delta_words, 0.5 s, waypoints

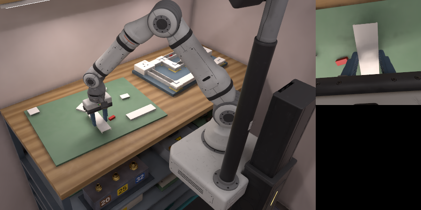R -223 818 937, 0 100 -1, -82 0 -58, 42. Base. Camera 1744, 2 61 79, 100 -4 0

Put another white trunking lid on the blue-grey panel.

R right 71 up 41 away 93 ccw 3 close 10
